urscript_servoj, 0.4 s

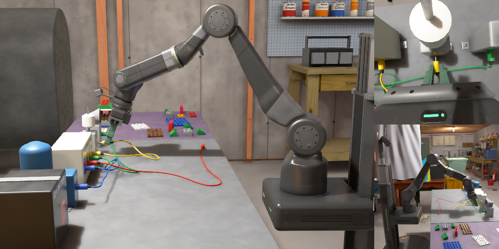R joints 10 44 68 8 47 -19, 699 -159 814, 37 3 -93, 8 -100 0, 13. Torso joints 289. Base. Camera 421 1417 1189, 0 -98 -20, -100 0 -1
servoj([0.1785, 0.7738, 1.1838, 0.1345, 0.8194, -0.3330])
rq_move(225)
set_torso([0.289])
set_base([0.000, 0.000, 0.0000])

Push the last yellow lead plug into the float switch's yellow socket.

servoj([0.1719, 0.8005, 1.1367, 0.1295, 0.8303, -0.3211])
rq_move(255)
set_base([0.000, 0.000, -0.0005])
